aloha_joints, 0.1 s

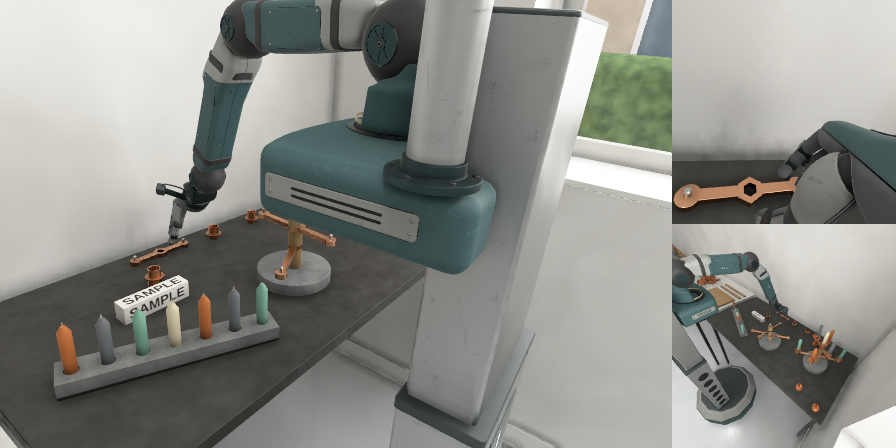R joints 12 84 74 -19 33, 703 -107 821, 22 29 -93, 79 -62 -1, 25, tips 15 19 124, 15 75 125, 6 43 74. Torso joints 841. Base. Camera -203 561 1342, 49 -78 -40, -83 -55 7
[0.213, 1.461, 1.287, -0.328, 0.577, 0.26, 0.015, 0.019, 0.124, 0.015, 0.075, 0.125, 0.006, 0.043, 0.074, 0.841, 0.000, 0.000, 0.000]

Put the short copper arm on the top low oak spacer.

[0.194, 1.545, 1.145, -0.279, 0.572, 0.26, 0.015, 0.019, 0.124, 0.015, 0.075, 0.125, 0.006, 0.043, 0.074, 0.841, 0.000, 0.000, 0.000]
